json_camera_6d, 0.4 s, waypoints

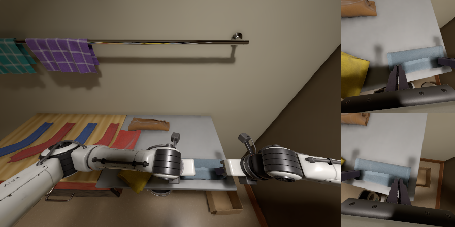R 210 247 485, -18 50 84, 98 10 15, 5. L 34 246 487, 16 50 85, 99 -8 -15, 4. Base. Head 0 42. Camera 1304, 0 -74 -67
{"right": {"position": [0.210, 0.247, 0.485], "rotation": [0.009, -0.857, 0.515, 0.983, 0.101, 0.151], "gripper": 0.005}, "left": {"position": [0.034, 0.246, 0.487], "rotation": [0.009, -0.862, 0.507, 0.987, -0.075, -0.145], "gripper": 0.004}, "base": [0.000, 0.000, 0.000], "head": [0.002, 0.733]}

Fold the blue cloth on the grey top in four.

{"right": {"position": [0.210, 0.259, 0.489], "rotation": [0.012, -0.861, 0.508, 0.982, 0.107, 0.158], "gripper": 0.007}, "left": {"position": [0.034, 0.256, 0.491], "rotation": [0.012, -0.862, 0.507, 0.986, -0.075, -0.149], "gripper": 0.006}, "base": [0.000, 0.000, 0.000], "head": [0.001, 0.733]}
